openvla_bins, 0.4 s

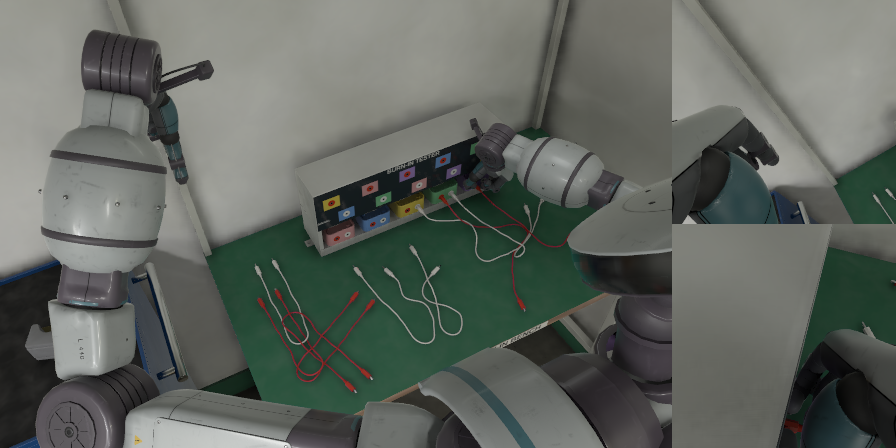R 403 -102 1629, -40 51 76, 88 -1 47, 8, tips 24 38 133, 26 78 135, 9 54 92. L -280 -126 952, 8 68 73, 43 63 -64, 84, tips 22 14 152, 22 -126 154, 8 -55 93. Base. Camera 1190, -8 -68 -73

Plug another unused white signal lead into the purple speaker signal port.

131 126 119 128 128 128 17 128 128 128 128 128 128 128 128 128 128 128 128 128 128 128 179 128 128 128 128 128 128 128 128 128 128 128 128
